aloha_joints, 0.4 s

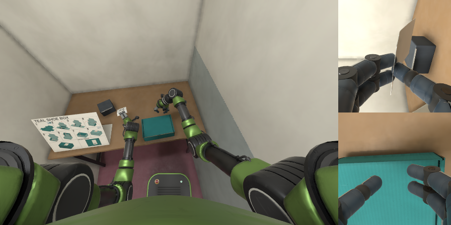R joints -19 27 71 46 -84 95, 611 63 173, 11 16 -98, 21 -97 -13, 30, tips 0 -24 146, 12 23 147, -12 23 147. L joints 2 -7 98 -28 -58 43, 582 363 178, 78 60 -14, -13 -7 -99, 0, tips 0 5 144, 12 -6 146, -12 -6 146. Torso joints 749. Base. Head 0 57. Camera 104 1 941, 54 0 -84, 0 -100 0
[0.034, -0.126, 1.712, -0.488, -1.020, 0.747, 0.00, 0.000, 0.005, 0.144, 0.012, -0.006, 0.146, -0.012, -0.006, 0.146, -0.333, 0.473, 1.236, 0.809, -1.469, 1.663, 0.24, 0.000, -0.024, 0.146, 0.012, 0.023, 0.147, -0.012, 0.023, 0.147, 0.749, 0.000, 0.000, 0.000, 0.000, 0.996]

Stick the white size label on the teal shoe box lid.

[-0.302, -0.322, 1.958, -0.564, -1.202, 0.913, 0.00, 0.000, -0.018, 0.131, 0.012, 0.012, 0.135, -0.012, 0.013, 0.135, -0.332, 0.475, 1.233, 0.812, -1.469, 1.661, 0.24, 0.000, -0.024, 0.145, 0.012, 0.024, 0.146, -0.012, 0.023, 0.147, 0.749, 0.000, 0.000, 0.001, -0.001, 0.996]
